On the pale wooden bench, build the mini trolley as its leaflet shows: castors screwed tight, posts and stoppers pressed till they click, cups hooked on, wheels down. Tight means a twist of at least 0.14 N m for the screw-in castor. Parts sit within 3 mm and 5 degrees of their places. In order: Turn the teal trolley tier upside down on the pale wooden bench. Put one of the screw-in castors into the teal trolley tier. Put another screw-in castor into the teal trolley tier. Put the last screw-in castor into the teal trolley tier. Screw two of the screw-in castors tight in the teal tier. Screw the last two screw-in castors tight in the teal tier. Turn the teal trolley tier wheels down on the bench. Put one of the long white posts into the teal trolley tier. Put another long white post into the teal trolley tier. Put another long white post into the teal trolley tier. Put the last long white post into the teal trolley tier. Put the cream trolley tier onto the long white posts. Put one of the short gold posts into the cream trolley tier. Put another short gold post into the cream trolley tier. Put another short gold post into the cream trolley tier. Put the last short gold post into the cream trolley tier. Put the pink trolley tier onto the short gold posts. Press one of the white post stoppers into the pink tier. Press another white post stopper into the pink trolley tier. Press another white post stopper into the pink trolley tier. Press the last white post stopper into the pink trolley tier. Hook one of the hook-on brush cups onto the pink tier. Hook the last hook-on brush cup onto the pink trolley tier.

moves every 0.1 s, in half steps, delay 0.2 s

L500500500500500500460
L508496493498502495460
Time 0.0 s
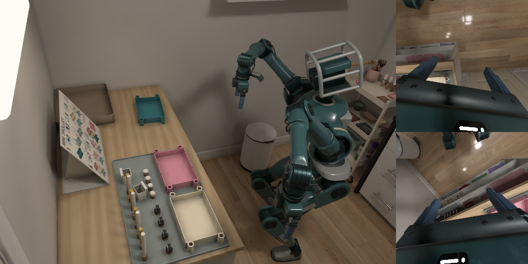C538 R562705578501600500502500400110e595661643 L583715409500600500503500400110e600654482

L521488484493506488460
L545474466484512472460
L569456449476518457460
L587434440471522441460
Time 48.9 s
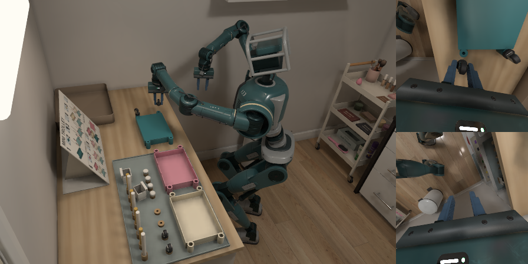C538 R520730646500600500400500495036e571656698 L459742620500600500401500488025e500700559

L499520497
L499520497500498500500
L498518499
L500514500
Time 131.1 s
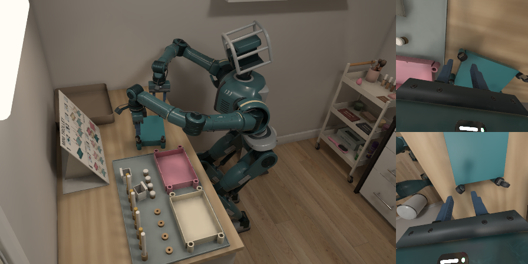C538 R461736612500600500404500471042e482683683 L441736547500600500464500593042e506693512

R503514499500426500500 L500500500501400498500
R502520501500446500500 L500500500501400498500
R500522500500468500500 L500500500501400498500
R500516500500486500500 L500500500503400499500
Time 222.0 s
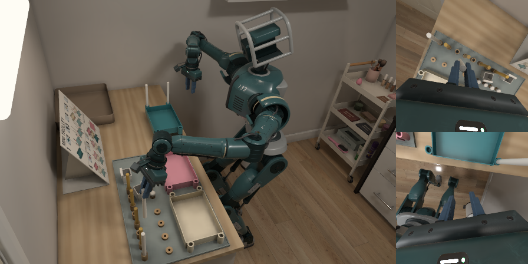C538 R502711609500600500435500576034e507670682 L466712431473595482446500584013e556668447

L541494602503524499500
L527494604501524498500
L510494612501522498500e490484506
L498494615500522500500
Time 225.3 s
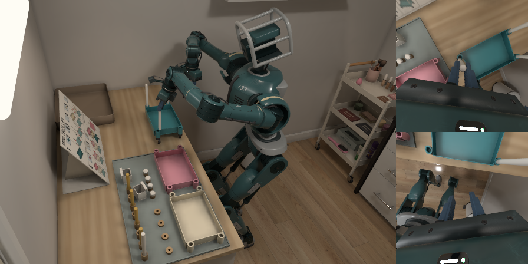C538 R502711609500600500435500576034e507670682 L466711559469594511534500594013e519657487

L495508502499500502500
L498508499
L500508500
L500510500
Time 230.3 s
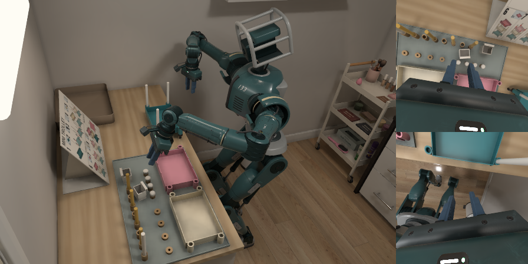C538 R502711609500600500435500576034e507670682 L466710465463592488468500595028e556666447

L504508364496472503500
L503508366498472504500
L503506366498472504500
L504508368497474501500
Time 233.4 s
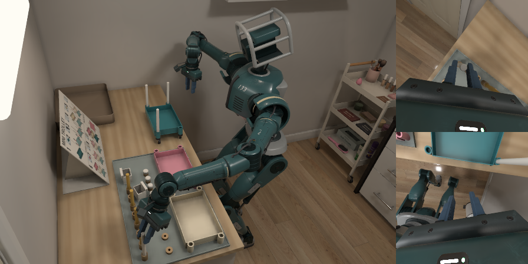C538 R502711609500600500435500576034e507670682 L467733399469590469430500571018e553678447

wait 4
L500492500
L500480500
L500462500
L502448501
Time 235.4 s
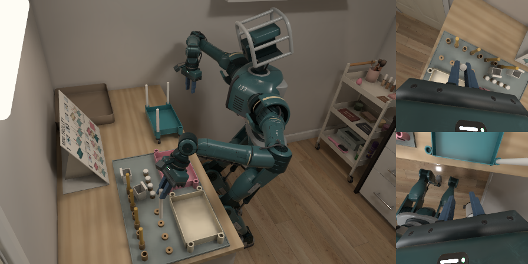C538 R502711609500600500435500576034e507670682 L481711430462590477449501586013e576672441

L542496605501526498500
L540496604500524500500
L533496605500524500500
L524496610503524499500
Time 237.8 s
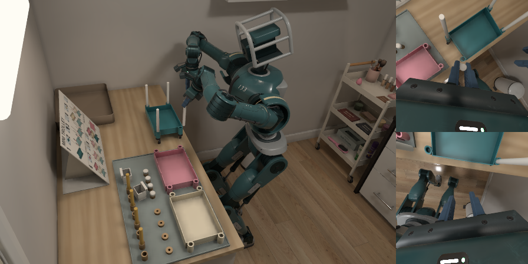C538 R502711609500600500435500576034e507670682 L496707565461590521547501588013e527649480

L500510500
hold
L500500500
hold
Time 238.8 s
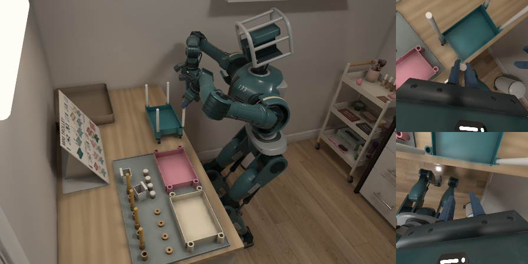C538 R502711609500600500435500576034e507670682 L494711569461589522550500587013e524651483

L490508506
L494506504
L497508501
L500508500
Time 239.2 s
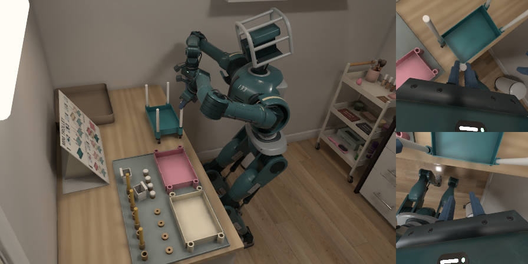C538 R502711609500600500435500576034e507670682 L492713570461590521550501587013e522652485

L500510500
L500512500501500498500
L500512500
L500508500
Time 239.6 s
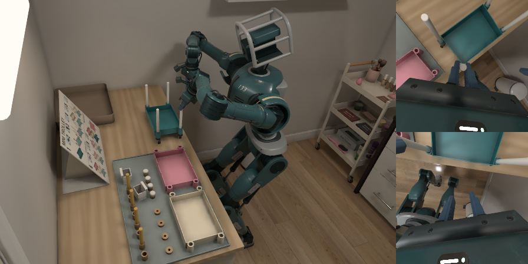C538 R502711609500600500435500576034e507670682 L492715570461590522550500587013e522653485

hold
hold
hold
L500508500
L500514500
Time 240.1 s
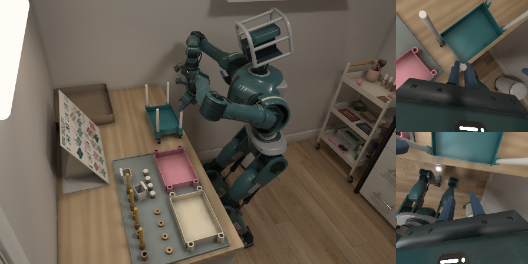C538 R502711609500600500435500576034e507670682 L492717570462590522549500587013e521654485

L501518498
L501518498
L500520500
L498526499500500500500
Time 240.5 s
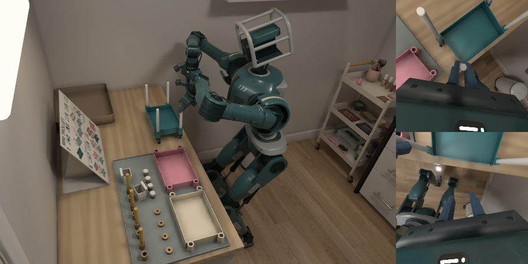C538 R502711609500600500435500576034e507670682 L492719570462590522550500587013e521655485

hold
hold
L499524497
hold
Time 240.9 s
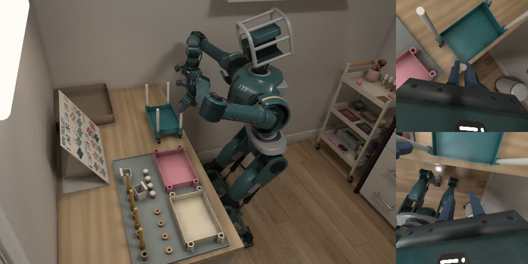C538 R503711609500600500435500576034e507670682 L492719571460589523550500587013e521656485

L499522497
L501512498e500496504
L501502498497500496512
L500498500
hold
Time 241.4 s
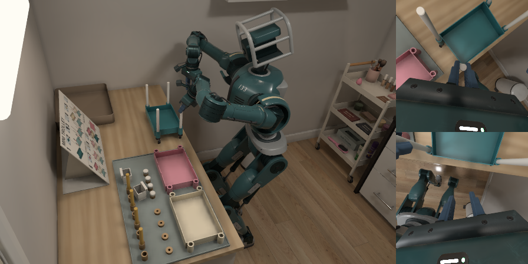C538 R503711609500600500435500576034e507670682 L492719571460589523550500587013e521655485

L500498500
hold
hold
L500492500
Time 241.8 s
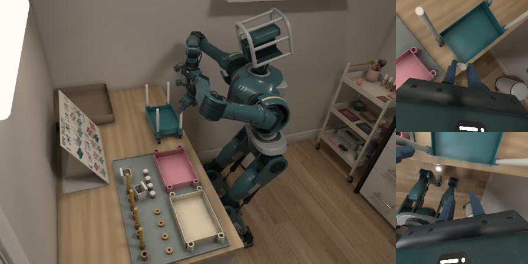C538 R502711609500600500435500576034e507670682 L492719570461590522550500587025e521654485

L500480500
L501464498
L502454496500502500504
L502454483498512499500
L504464464496524498500
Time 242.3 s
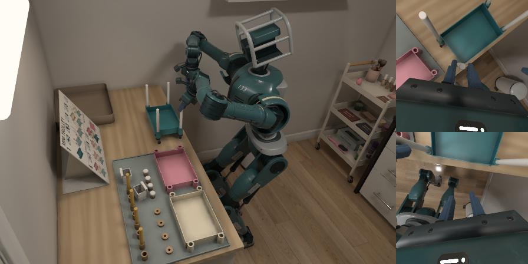C538 R502711609500600500435500576034e507670682 L492715570461590522550500587025e522653485

L508490437494540495500
L512516415493556492500
L514534398488566492500
L517542388486572493500
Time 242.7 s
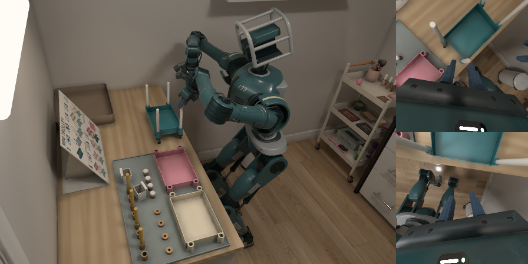C538 R502711609500600500435500576034e507670682 L493708563467591525563501577029e527654476

L518546384485576495500e557554428
L517546384484576497500e558542439
L515546383483576498500
L514546380483576498500
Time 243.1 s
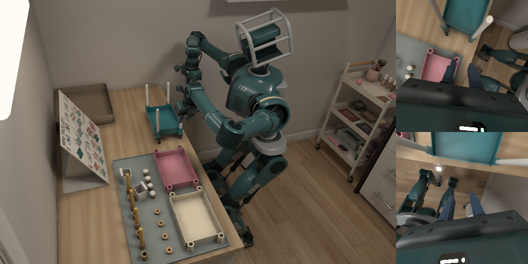C538 R502711609500600500435500576034e507670682 L497716541487595530593501537029e538666458

L514546380482576500500
L512546379482576505500
L511546381483576507500e551518474
L510546378483576507500
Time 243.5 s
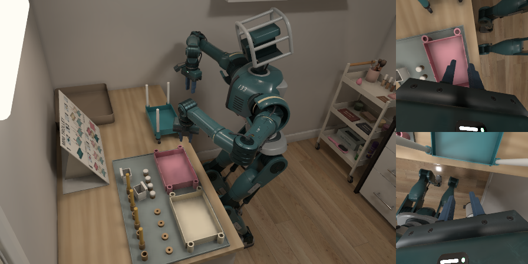C538 R502711609500600500435500576034e507670682 L500725517502597522599501484029e549674449

L510544378484576510500
L509544382486576511500
L508546388488572512500
L506548401488564510500
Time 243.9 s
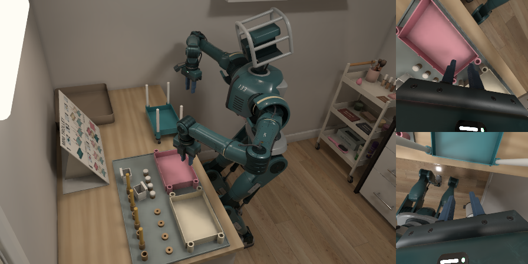C538 R502711609500600500435500576034e507670682 L503735492506599510576502435029e561678443

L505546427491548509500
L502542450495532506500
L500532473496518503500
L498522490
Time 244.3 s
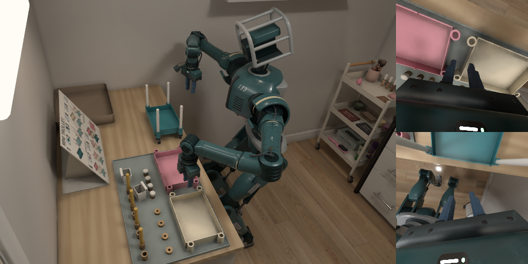C538 R502711609500600500435500576034e507670682 L504744472501600502540501409029e572682440

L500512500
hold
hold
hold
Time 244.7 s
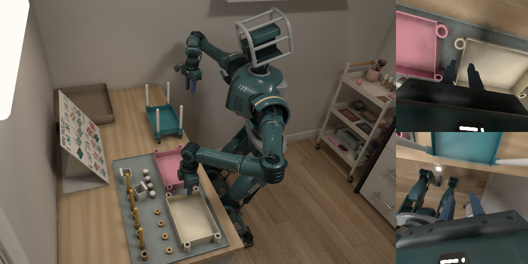C538 R502711609500600500435500576034e507670682 L504749468500600500533500406029e573684440

hold
L492502498499500502497
L482504496499498502500
L472510493
L470518494e471498504
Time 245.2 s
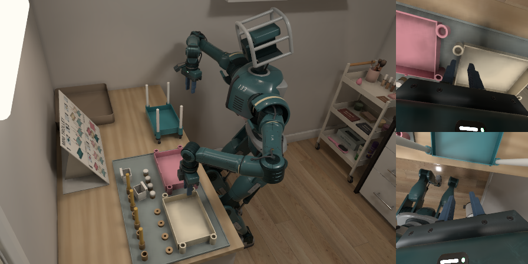C538 R502711609500600500435500576034e507670682 L504750468500600500533500406029e573684440

L478530496e478500505
L488536497
L498536499
L500530500
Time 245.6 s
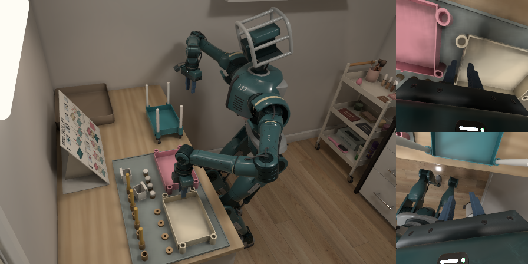C538 R502711609500600500435500576034e507670682 L498753467500600500534500406026e568684441

L500520500499500502500
L500512500
L500506500
hold
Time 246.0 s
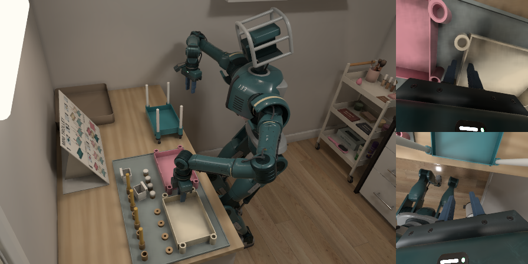C538 R502711609500600500435500576034e507670682 L498760467499600500534500406026e566686442

hold
L500500500500500500474
hold
hold
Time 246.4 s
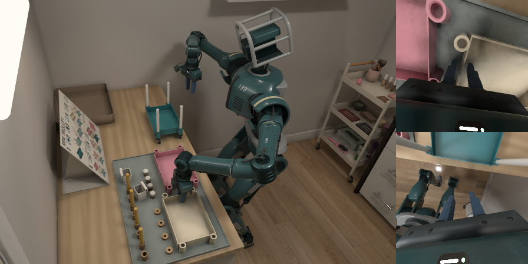C538 R502711609500600500435500576034e507670682 L498760467499600499534500406026e566686442

hold
hold
hold
L500500500500498500500
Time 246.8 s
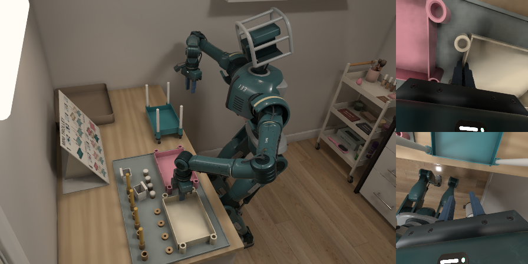C538 R502711609500600500435500576034e507670682 L498760467499600499534500406003e566686442

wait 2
L500492500
L500482500
L500466500
L502452501
L500436500
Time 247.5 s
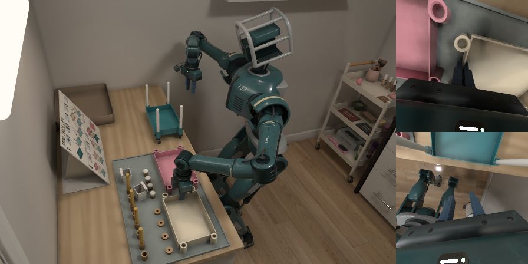C538 R502711609500600500435500576034e507670682 L498759467499600500535500406003e567685442

L500426500
L500428500
L500438500
L501456498
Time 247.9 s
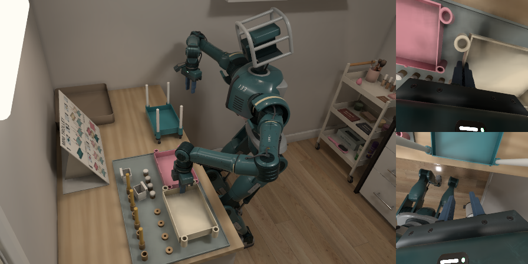C538 R502711609500600500435500576034e507670682 L498747467499600500535500406003e568683441

L501472498
L500486500
hold
hold
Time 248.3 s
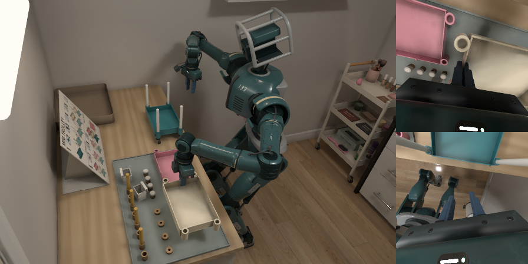C538 R502711609500600500435500576034e507670682 L498737467499600500534500406003e569680441

hold
B499499496
B497496485
B493492470
B489489454
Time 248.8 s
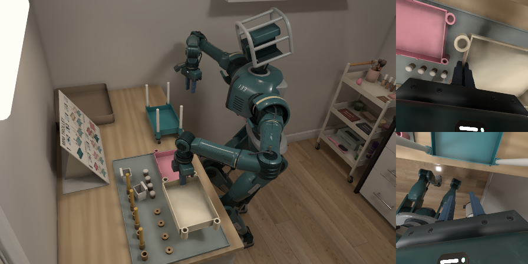C538 R503711609500600500435500576034e507670682 L498737467499600500534500406003e569680441

B485486441
B483484432
B482482427
B482482426
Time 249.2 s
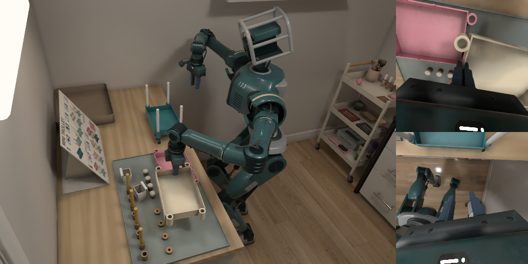C538 R510711624500600500445500583034e524670696 L489737484499600500523500403003e556680449

B483483429
L501498498497500501500 B484485436
B487487446
B490490459
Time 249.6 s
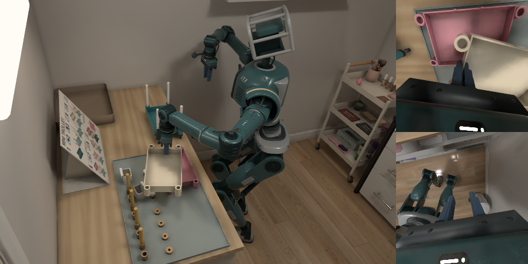C538 R528711647500600500463500593034e557670715 L478736515499600500502500400003e536680467

B494494476
hold
hold
hold
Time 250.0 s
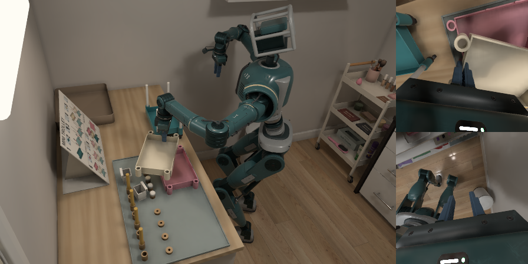C538 R541711659500600500475500597034e578670722 L475736534499600499489499401003e527680479

hold
hold
L500496500498496499500
L499492502498490499500
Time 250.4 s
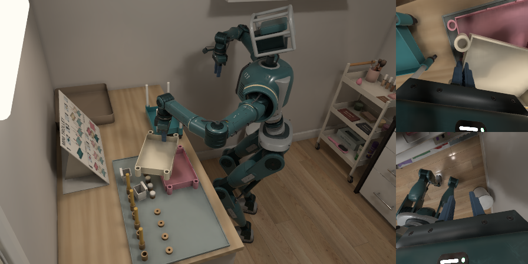C538 R541711659500600500475500597034e578670722 L474737534499600500489500401003e527680479

L500484504499480502500
L499480506499472502500
L499476506500464500500
L498474508500460500500
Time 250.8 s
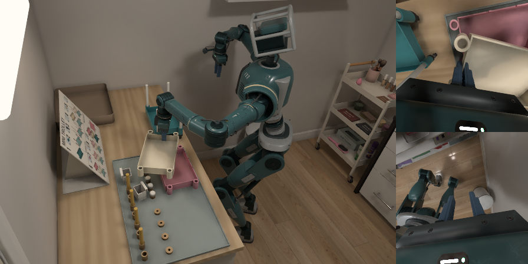C538 R541711659500600500475500597034e578670722 L474735534499600500497499400003e526680479

L500472509500460500500
L501470507498460499500
L499470506498458499500
L498472508500458500500
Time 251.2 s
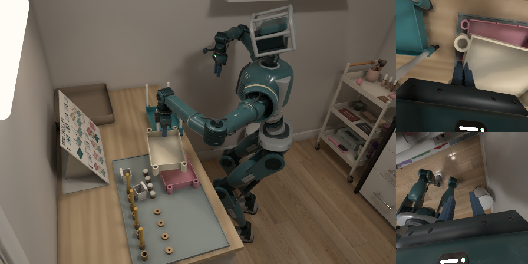C538 R541711659500600500475500597034e578670722 L474730536498600500525500403003e525679480

L500472509500458500500
L501472507500458500500
L499472506499458497500
L499472506499458497500e495486506
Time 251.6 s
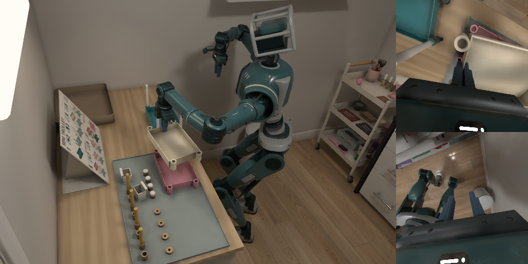C538 R541711659500600500475500597034e578670722 L474724537499600499553500415003e524677481

L500472509500458500500e494482508
L500472509500460500500
L500472509499460497500
L498472508499458497500
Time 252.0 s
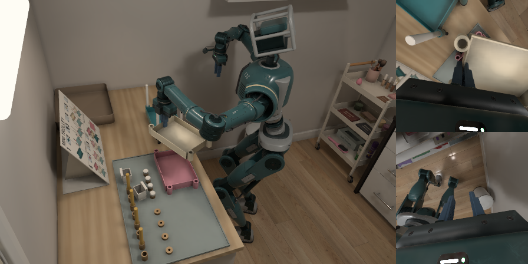C538 R541711659500600500475500597034e578670722 L474718539499600499577500436003e523675483

L499472506500458500500
L501472507500458500500
L501470507501458498500
L500470509499458497500
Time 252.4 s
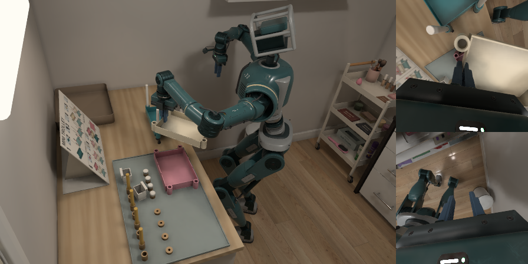C538 R541711659500600500475500597034e578670722 L474713540499600499592500461003e521672485

L498472508499458497500
L498472508501460498500
L498472508501460498500
L501474507500458500500e498482508
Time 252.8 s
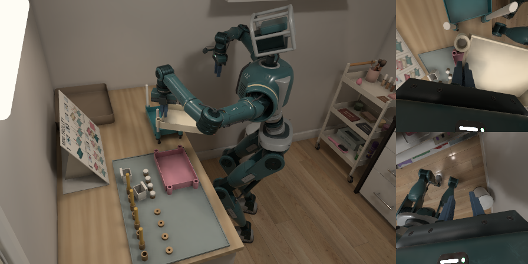C538 R541711659500600500475500597034e578670722 L473707542500600499600500492003e520670487

L501476512500458500500e498482508
L499480515501458498500e495486511
L497486521502458496500
L498492523501458498500
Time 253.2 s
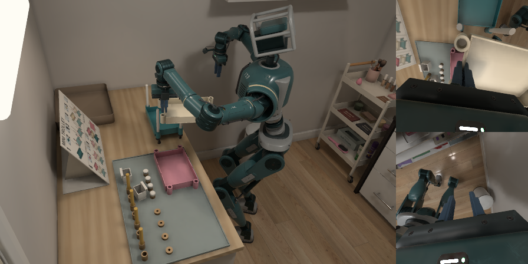C538 R541711659500600500475500597034e578670722 L473702544499600499598501522003e519667488

L498496528501458498500
L498496528501460498500
L497498530501458498500
L497496530501458498500
